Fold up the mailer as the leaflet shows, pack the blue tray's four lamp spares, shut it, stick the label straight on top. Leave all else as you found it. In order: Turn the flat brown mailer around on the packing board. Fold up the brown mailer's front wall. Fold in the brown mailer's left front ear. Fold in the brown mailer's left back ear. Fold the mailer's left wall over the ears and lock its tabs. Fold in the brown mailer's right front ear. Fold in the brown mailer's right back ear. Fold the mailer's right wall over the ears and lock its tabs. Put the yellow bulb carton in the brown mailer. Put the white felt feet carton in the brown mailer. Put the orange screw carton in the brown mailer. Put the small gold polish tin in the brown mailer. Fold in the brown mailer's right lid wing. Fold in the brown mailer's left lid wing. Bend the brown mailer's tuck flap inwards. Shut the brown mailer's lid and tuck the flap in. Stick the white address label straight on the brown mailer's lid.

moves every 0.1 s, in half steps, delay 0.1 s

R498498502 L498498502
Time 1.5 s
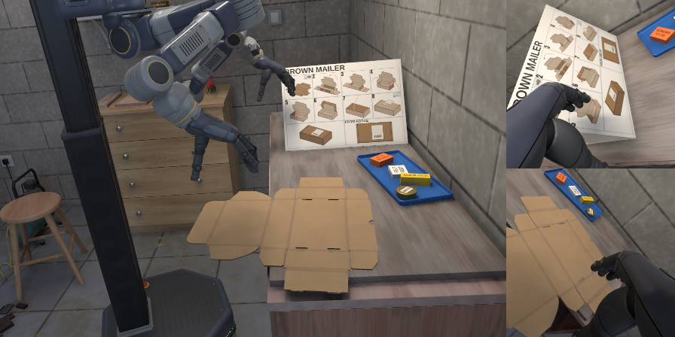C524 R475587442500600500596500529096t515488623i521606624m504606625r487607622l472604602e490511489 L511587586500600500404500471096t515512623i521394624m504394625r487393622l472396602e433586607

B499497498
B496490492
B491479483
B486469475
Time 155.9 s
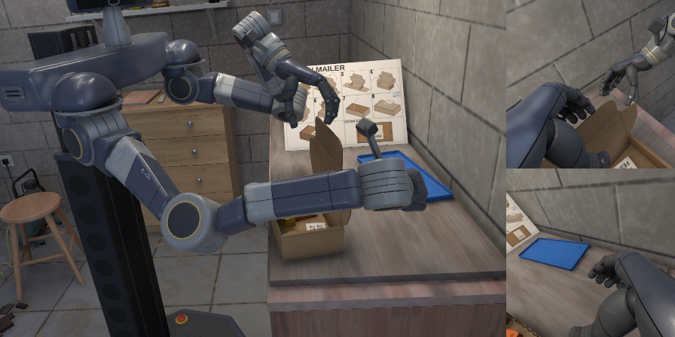C524 R554600428477564573596500529072t515503624i521591625m504590625r488591622l473592608e467588394 L524569457502594466404511524056t515489624i521418626m504417625r487417621l473416610e517580532

L544502536503454517500e511452530
L528502523500472510500e505472519
hold
hold
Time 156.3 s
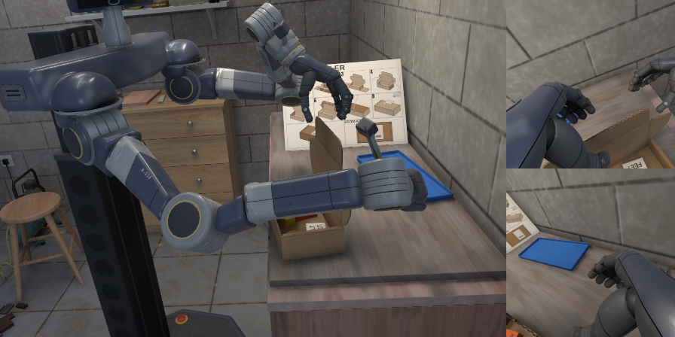C524 R554600428477564573596500529072t515503624i521591625m504590625r488591622l473592608e467588394 L532569463501594467400500498056t515489624i521418626m504417625r487417621l473416610e519570538

L496498501500500498500
hold
L498500502502500500500t500495500i500504500m500504500r500504500l500502500
L500506502506500501500t500494500m500505500r500505500l500503500e501490504
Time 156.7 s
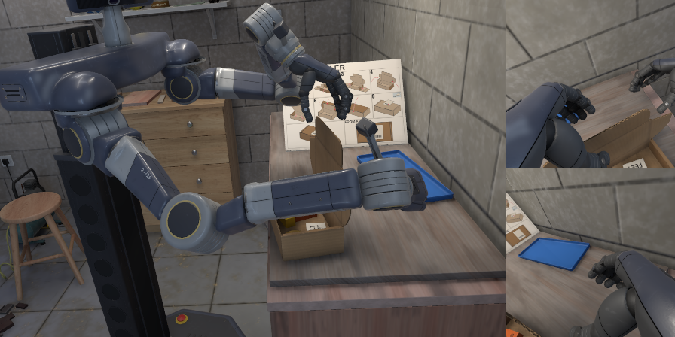C524 R554600428477564573596500529072t515503624i521591625m504590625r488591622l473592608e467588394 L532569463502595467400501498056t515489624i521418626m504417625r487417621l473416610e519570538

R495498503 L500510500510500500500i500505500m500505500r500505500e503484507
R493498503 L500512500512500500500t500496500i500505500m500505500r500505500l500503500e502484500
R493498503 L498512502512502500500t500496500i500506500m500505500r500505500l500503500e500482498
R494498501 L500512502512502500500i500506500m500505500r500505500e501480504
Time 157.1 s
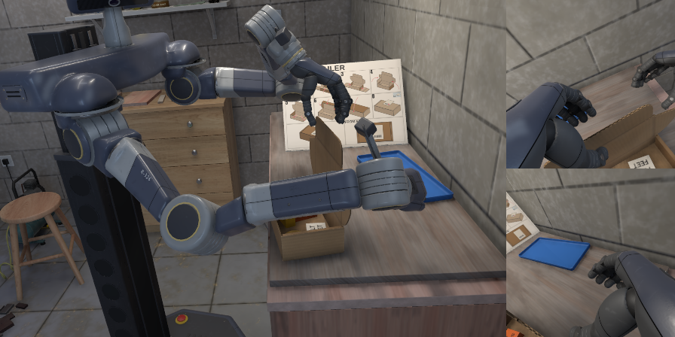C524 R553600428477564573596500529072t515503624i521591625m504590625r488591622l473592608e466589393 L532572463501597475400501498044t515483624i521424626m504424625r487424621l473420610e520567538

R493500503500502500500 L500516502510500500500t500496500i500506500m500505500r500505500l500503500e501480506
L500522502508500499500t500496500i500506500m500505500r500505500e501484508
L498526502506500501500t500496500i500507500m500505500r500505500l500503500e502486513
L498528502t500496500i500507500m500505500r500505500l500503500e501486520
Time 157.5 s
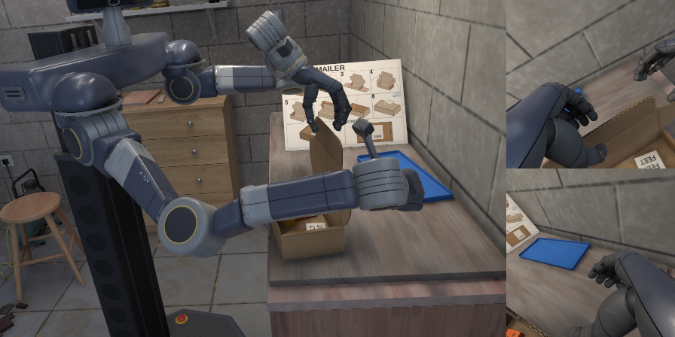C524 R553600428478564574596500528072t515503624i521591625m504590625r488591622l473592608e465590393 L533576463501598482400501498032t515478624i521431626m504430625r487430621l473423610e520562540

L498528502t500496500i500507500m500505500r500505500e500486522
R498498502 L500528502t500496500i500507500m500505500r500505500l500503500e500484524
L498528502t500496500i500507500m500505500r500505500l500503500e499482520
L498528502t500496500i500507500m500505500r500505500l500503500e499486518
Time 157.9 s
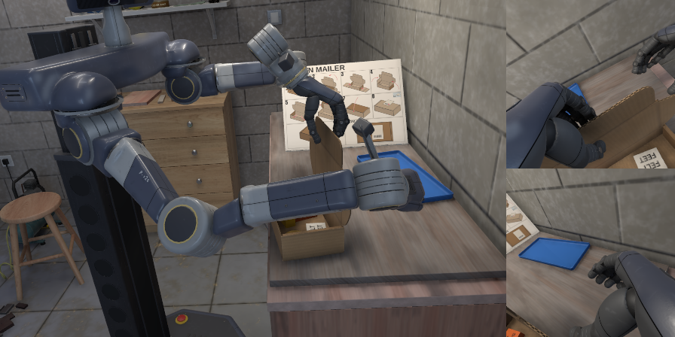C524 R553600428478564574596500528072t515503624i521591625m504590625r488591622l473592608e465590393 L533582463501598483400500498021t515474624i521440626m504436625r487436621l473426610e520559544

L498528502t499496500i500507499m500505500r500505500l500504500e500500512
L500526502t499495500i500507499m500505500r500505500l500504500e501510508
L500526502t500495500m500506500r500505500l500505500
L498516502t500495500m500506500r500505500l500505500
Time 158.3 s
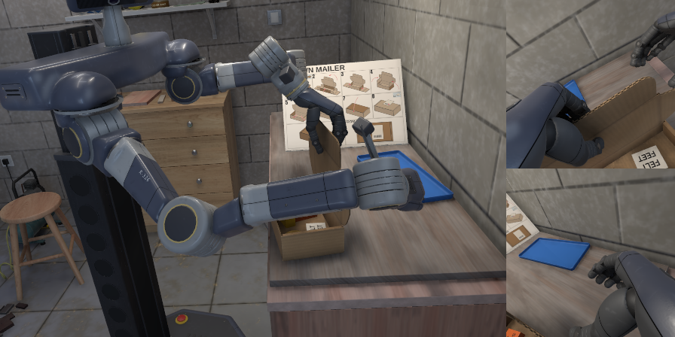C524 R553600428478564574596500528072t515503624i521591625m504590625r488591622l473592608e465590393 L533589464501598483400500498009t515469624i521448625m504442626r487442622l473431610e520558546

L498506502t500495500m500506500r500505500l500506500
Lt500495500i499500500m500505500r500505500l500506499
L500500502t501493498i499504499m501502499r500508500l500510499
L500502502t502478491i499513495m501505497l500514500
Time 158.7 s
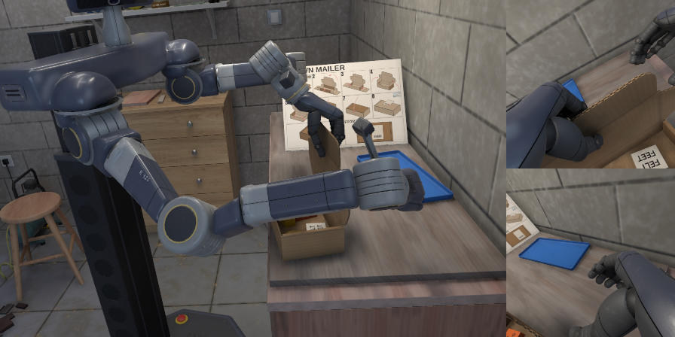C524 R553600428478564574596500528072t515503624i521591625m504590625r488591622l473592608e465590393 L533590463501598483400500498001t515464625i521448626m504449626r487448622l472438609e520559547

L500506502t505465481i498522489m501508494
L498512502t505462478i498523487m501510494r501506497
L498518502t505462478i496525486m501510494r502507496
L498518502m500510495
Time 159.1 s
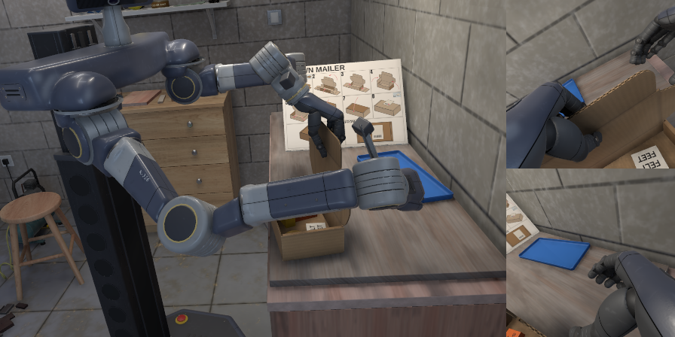C524 R553600428478564574596500528072t515503624i521591625m504590625r488591622l473592608e465590393 L533591464501598482400501498000t516461623i521449625m505450624r487452622l472451610e520560547

Lt504463479
L498518500t505462478i497524488r501505497
hold
hold
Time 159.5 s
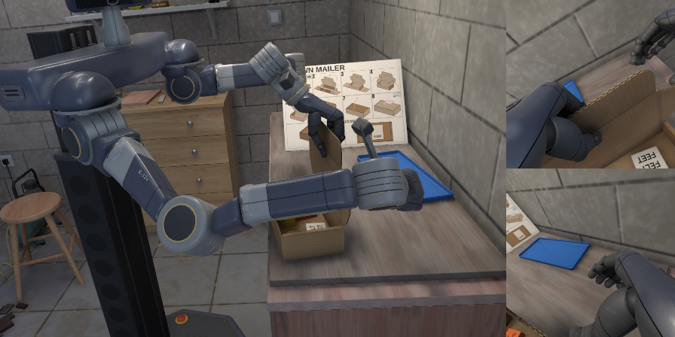C524 R552600428478564574596500528072t515503624i521591625m504590625r488591622l473592608e466590393 L533591464502598482400501498000t516461623i521449626m502451624r488452621l472451610e520560547

hold
R500500500
R500500498
hold
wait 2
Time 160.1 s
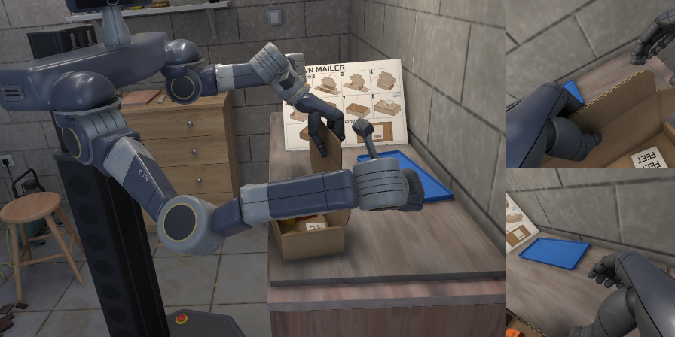C524 R553600428478564574596500528072t515503624i521591625m504590625r488591622l473592608e466589393 L533591464502598482400501498000t516461623i521449626m502451624r488452621l472451610e520560547

R492500499t500506500i500495500m500495500r500496500l500495501
R482498499
R472498497500502500500t500506500i500495500m500495500r500496500l500495501
R468498497t500505500i500495500m500495500r500495500l499499499
R466498498498502500500t500505500i500495500m500495500r500495500l499502499
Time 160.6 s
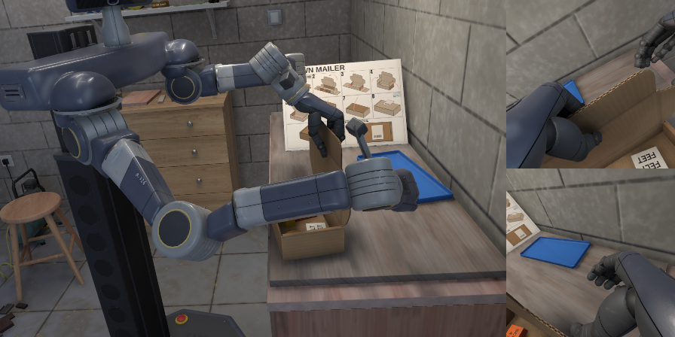C524 R549600427479564574596500528062t515509624i521586625m504586625r488588622l474584611e463592392 L533591464502598482400501498000t516461623i521449626m502451624r488452621l472451610e520560547

R465498502496502499500t500504500i500495500m500495500r500495500l499503498
R464498508496504499500t501503500i500495500m500495500r500495500l499503498
R465498514496504499500t501503500i500495500m500495500r500495500l499503498
R466496519t501503500i500495500m500495500r500495500l499508498e471518491
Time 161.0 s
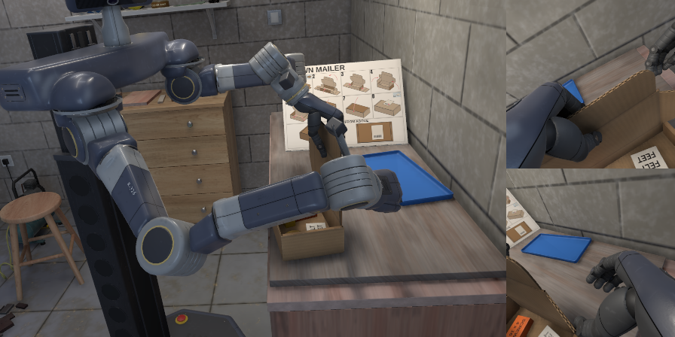C524 R542600427481566573597500525048t514517624i521580625m504580625r488582622l474582611e456597389 L533591464502598482400501499000t516461623i521450626m502451624r488452621l472451610e520560547

R470496523498502500500i500495500m500495500r500495500
R473496528496504499500t503502501i500495500m500495500r500495500
R478496531496504499500i500495500m500495500r500495500
R484496532498504500500t503502501i500495500m500495500r500495500
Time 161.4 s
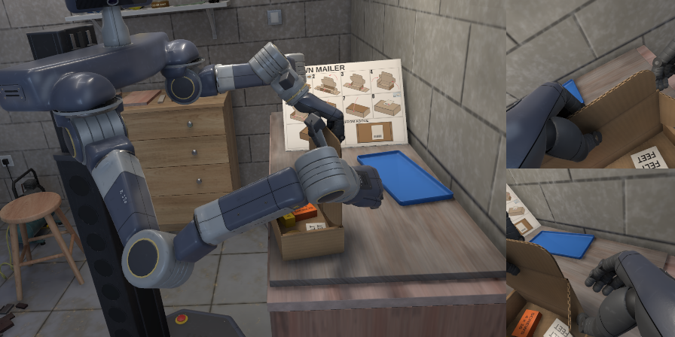C524 R535599431483568571597500523036t512522624i521574625m504574625r488576622l473590609e450601388 L533591464502598482400501498000t516461623i521450626m502451624r488452621l472451610e520560547

R488496532498502500500t503503500i500495500m500495500r500494500
R495496530496502499500t503503500i500495500m500495500r500494500
R499496528496504499500t503503500i500495500m500495500r500494500
R502496525498504500500i500495500m500495500r500494500
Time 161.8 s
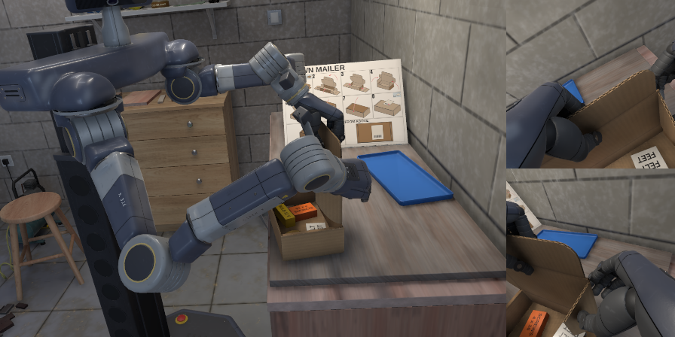C524 R533599437485570570598500521027t512525624i521568625m504568625r488569622l473590609e449603388 L533591464502598482400501498000t516461623i521449626m502451624r488452621l472451610e520560547

R504496521500504500500t503498500i500495500m500495500r500494500
R507498517i500495500m500495500r500494500
R507498516500504500500i500495500m500495500r500494500
R508498512500504500500t502499500i500495500m500495500r500494500
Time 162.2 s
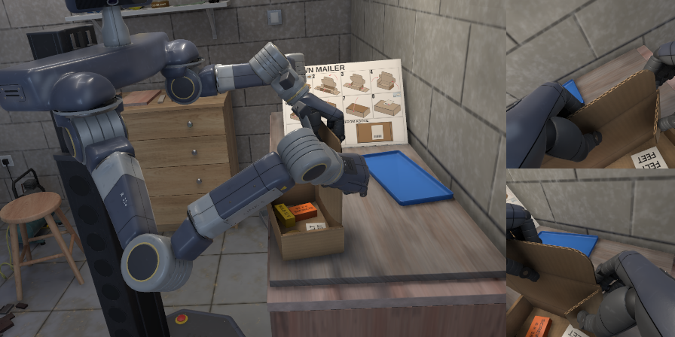C524 R534598442487571570598500518023t513524624i521562625m504562625r488562622l472590609e449603389 L533591464502598482400501498000t516461623i521449626m502451624r488452621l472451610e520560547

R508496510500504500500i500494500m500495500r500494500
R507496507500504500500i500494500m500495500r500494500
R505498505t502501500i500494500m500495500r500495499
R504498503500502500500i500495500m500495500
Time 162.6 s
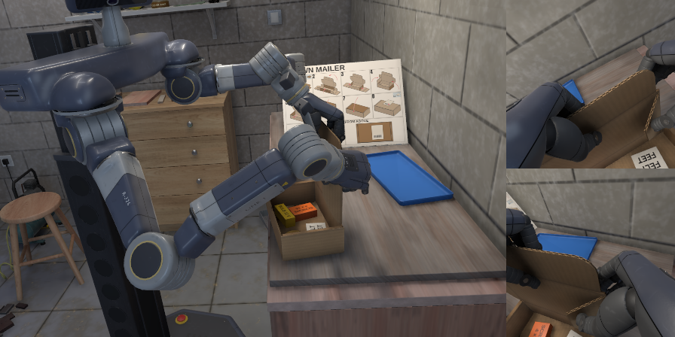C524 R535597443489571570599500516019t512521624i521556626m504556625r488555622l472590609e450603390 L533591464502598482400501498000t516461623i521449626m502451624r488452621l472451610e520560547

Rt503510499i500496498m500499499r500496500
Rt505527493i499488494m500496497l500499500
Rt506541485i499482490m500493495l500498501
Rt505534486i499482490r501493497
